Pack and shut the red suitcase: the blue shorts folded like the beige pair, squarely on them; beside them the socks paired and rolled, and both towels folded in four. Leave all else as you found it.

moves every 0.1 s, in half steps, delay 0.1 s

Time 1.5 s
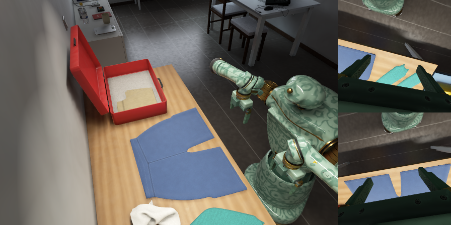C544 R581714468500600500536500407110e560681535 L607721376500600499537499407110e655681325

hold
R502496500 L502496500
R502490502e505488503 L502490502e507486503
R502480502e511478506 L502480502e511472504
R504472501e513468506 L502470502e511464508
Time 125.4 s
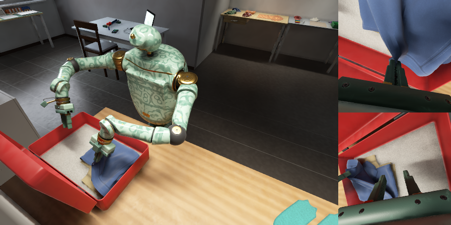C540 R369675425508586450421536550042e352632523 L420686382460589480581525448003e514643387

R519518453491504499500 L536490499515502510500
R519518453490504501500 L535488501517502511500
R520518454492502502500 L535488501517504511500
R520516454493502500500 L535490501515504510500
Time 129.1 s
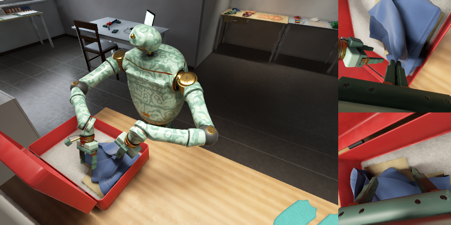C540 R406696381496588453418524552083e378643473 L446678383446584504573550454003e547643387

hold
R499498502
L502498501
hold
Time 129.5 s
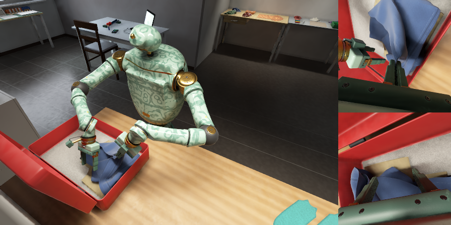C540 R407697380496588453418524552083e379643472 L446678383446584504573550454003e547643387

hold
hold
hold
R504510498506510502492
R506520494515518503483
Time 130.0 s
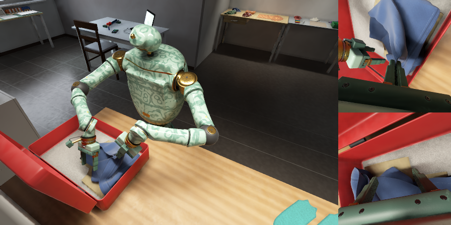C540 R406697380495588453418524553078e379643472 L447678383446584504573550454003e548643387

R508524491517522504500
R508526491517522504492
R509526494517522504500
R509524494517520504492
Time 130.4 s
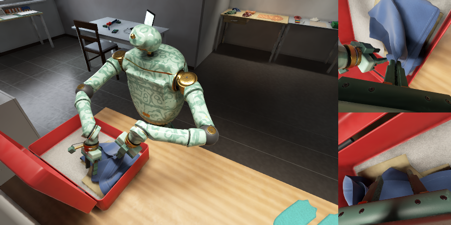C540 R408703379487593466428514567058e388642465 L447678383446584504573550454003e548643387

R509522494517520504500
R508522495515520503500
R504518498509512504500
R502514501503504502500
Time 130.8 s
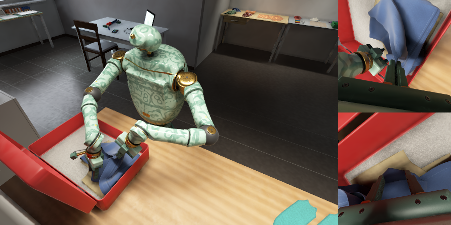C540 R410708377481596480438505578050e401642458 L447678383446584504573550454003e548643387

R502512501
R502512501
R500512500
R500512500
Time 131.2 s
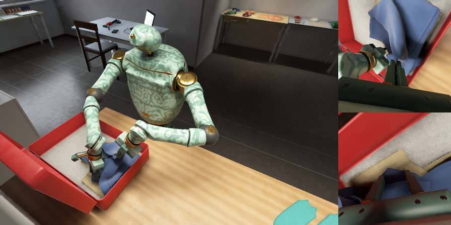C540 R410711377481596481438504579050e404644457 L447678383446584504573550454003e548643387

hold
hold
hold
R499504502
R501506503
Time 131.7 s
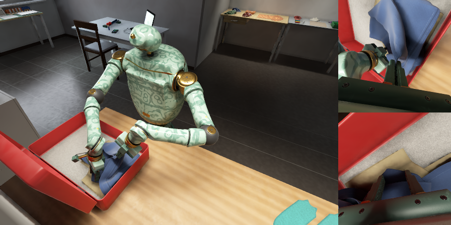C540 R410712377481596480438504579050e405645457 L447678383446584504573550454003e548643387

R501508503
R502510504
hold
L500500500
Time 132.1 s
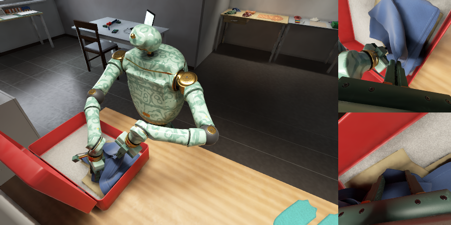C540 R410713377480596480438504579050e404645457 L447678383446584504573550454003e548643387

hold
hold
R501506503
R501502503
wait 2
R501502503500500500495
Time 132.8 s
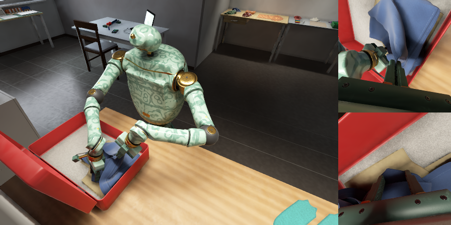C540 R410713377480596480438504579050e404645457 L447678383446584504573550454003e548643387

hold
hold
R501502503501500498497
hold
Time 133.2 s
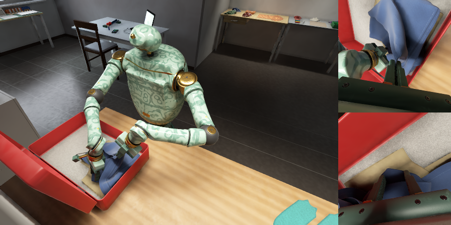C540 R410713378480596480438504579045e404645458 L447678383446584504573550454003e548643387

hold
R502502501502500501497
hold
R499502502500500500497
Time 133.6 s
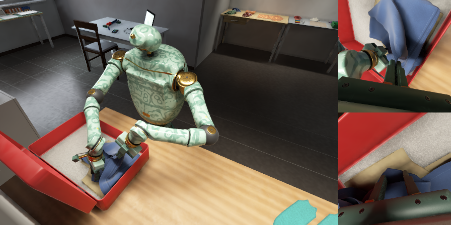C540 R410713378481596480438504579039e404645457 L447678383446584504573550454003e548643387

R499502502
hold
R499502502500502500497
hold
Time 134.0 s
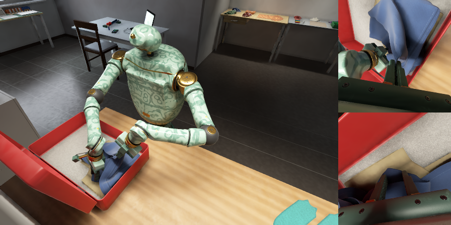C540 R410713378481596480438504579037e404645457 L447678383446584504573550454003e548643387

R499502502500500500497
hold
hold
R502502501502500501497
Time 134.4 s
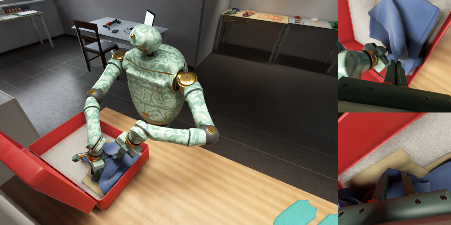C540 R410713378481596480439504579031e404645458 L447678383446584504573550454003e548643387

hold
R500502500500500500497
hold
hold
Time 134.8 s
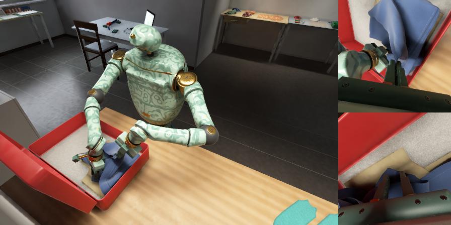C540 R410713378481596480439504579026e404645457 L447678383446584504573550454003e548643387

hold
R499502502500500500497
hold
R499502502500500500497
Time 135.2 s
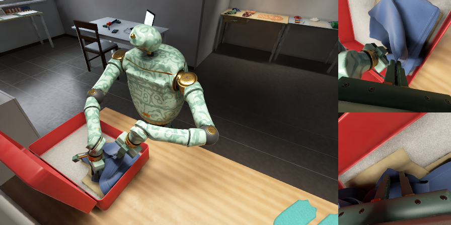C540 R410713378481596480438504579023e404645457 L447678383446584504573550454003e548643387

hold
R501502503500500500496
hold
hold
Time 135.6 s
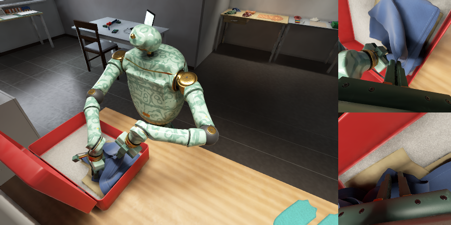C540 R410713378481596480438504579017e404645458 L447678383446584504573550454003e548643387

hold
R499502502502500501495
hold
R500502500500500500497
hold
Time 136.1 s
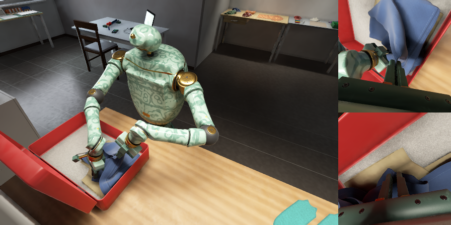C540 R410713378481596480438504579012e404645457 L447678383446584504573550454003e548643387

R499502502500500500497
hold
hold
hold
hold
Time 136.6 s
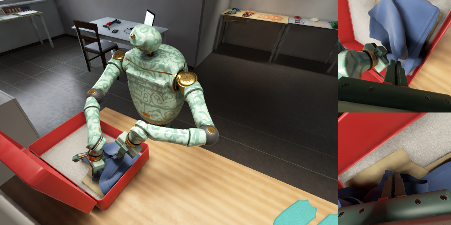C540 R410713378481596480438504579004e404645458 L447678383446584504573550454003e548643387

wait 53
R498496503
R495492504
R493488503
R493486503
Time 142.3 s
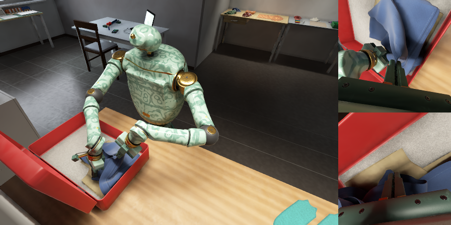C540 R410712378481596480438504579003e403644458 L447678383446584504573550454003e548643387

R493486503
R492486505500502500500
R486490510499506497500
R480494516498508496500
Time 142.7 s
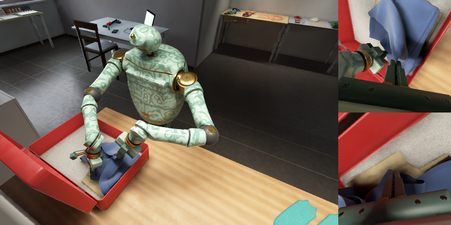C540 R408709379481596480439504579003e401643458 L447678383446584504573550454003e548643387

R478498519496510495500
R478498519496510495500
R478498519496510495500
R478496519495512492500
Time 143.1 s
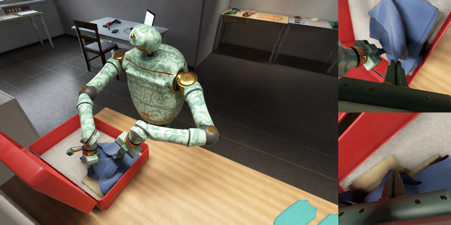C540 R403708382483596479445508583003e393643462 L447678383446584504573550454003e548643387

R478496519495512492500
R477496521496510495500
R478498519496510495500
R478498519497510493500
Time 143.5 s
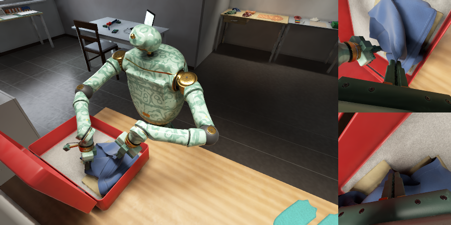C540 R398708386485596477453514587003e386644467 L447678383446584504573550454003e548643387

R476496518497510493500
R477496521496510495500
R482500524498512496500
R485502526499512494500
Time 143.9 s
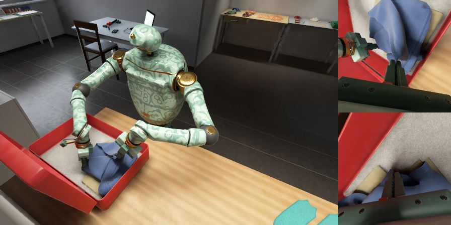C540 R394707390488596475460518590003e380645472 L447678383446584504573550454003e548643387

R484502528499510494500
R484500528498510496500
R484500528498510496500
R487502527499510494500
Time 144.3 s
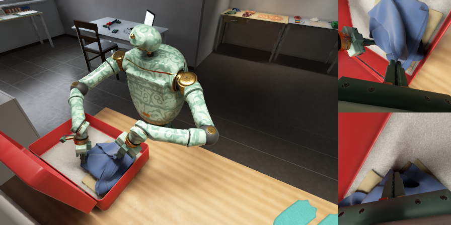C540 R390708396489596475469521593003e374646478 L447678383446584504573550454003e548643387

R487502527499512494500
R484502528499512494500
R484502528499510494500
R486502529499510494500
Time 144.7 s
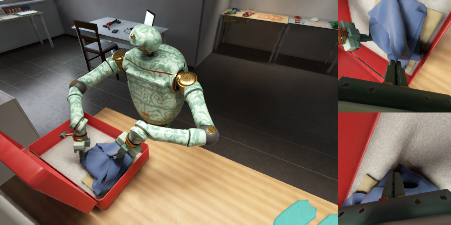C540 R387708402491596474477523595003e370647484 L447678383446584504573550454003e548643387

R486502529499512494500
R485500526498510496500
R492500516499506497500
hold
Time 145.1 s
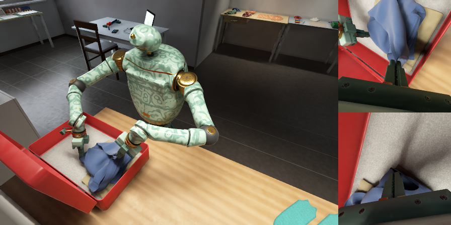C540 R384709407492596473485525596003e366648490 L447678383446584504573550454003e548643387

hold
hold
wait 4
R499500502500500500506
R500502500500500500514
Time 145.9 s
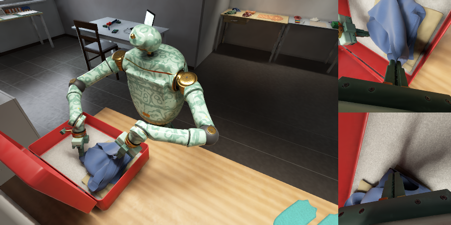C540 R384709407492596474486525596003e366649490 L447678383446584504573550454003e548643387

R502502501
R503502502500500500508
R502502501
R502504501499500502508
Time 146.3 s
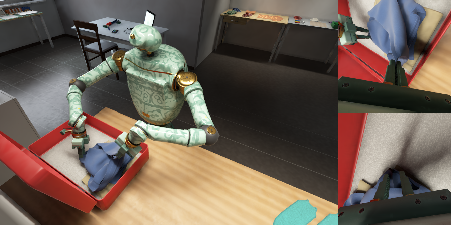C540 R384710407492596474486525596025e366649490 L447678383446584504573550454003e548643387

hold
R502500501500500500500
R499484502
R496468502
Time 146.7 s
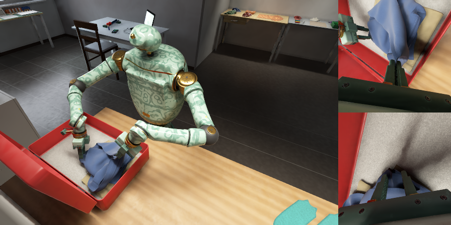C540 R384710407492596474486525596033e366649491 L447678383446584504573550454003e548643387

R495460504
R498460503
R496460502
R496462502500498500511
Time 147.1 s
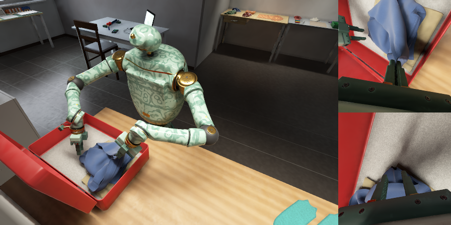C540 R384702408492596473486525596033e365645491 L447678383446584504573550454003e548643387

R500462496499486502500
R506462490500476504521
R509462487498470506500
R509464487497468505511
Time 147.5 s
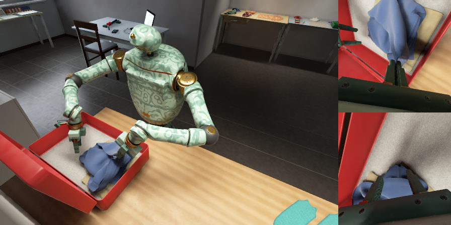C540 R384694407493596472474525593055e363641491 L447678383446584504573550454003e548643387

R509464489497468505500
R509462489497470505511
R510462488498470503500
R510462485498470503511
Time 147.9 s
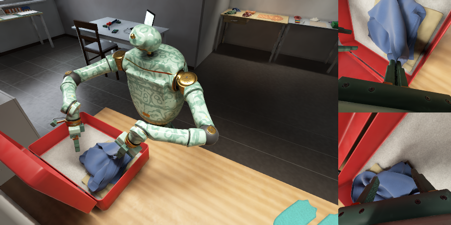C540 R386686404497595469452526584077e363636489 L447678383446584504573550454003e548643387

R509464487497468505500
R509464487497468505511
R510462488497470505500
R510462488497470505511
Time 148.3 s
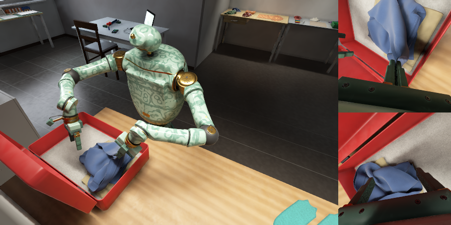C540 R388678401501594467433525569099e363631488 L447678383446584504573550454003e548643387

R509464489497470505500
R508466488498472503500
R504478493499482502500
hold
